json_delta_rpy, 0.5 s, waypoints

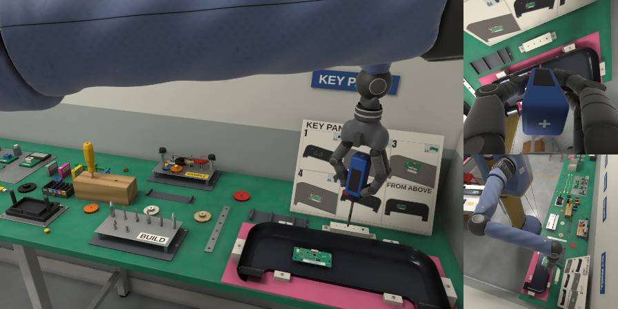R 697 -733 212, 1 -3 -100, -33 -94 3, 36, tips 0 -28 176, 15 30 178, -15 30 178. Base. Camera -143 -681 680, 84 29 -45, 33 -94 2

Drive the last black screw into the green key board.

{"arm": {"position": {"x": -61.8, "y": 39.1, "z": -30.1}, "rotation": {"roll": 0.4, "pitch": 0.5, "yaw": 0.0}, "grip": 0.14, "thumb": {"thumb_x": 0.0, "thumb_y": 27.5, "thumb_z": -10.8}, "index": {"index_x": 0.0, "index_y": -22.8, "index_z": -7.8}, "middle": {"middle_x": 0.0, "middle_y": -21.7, "middle_z": -6.5}}}
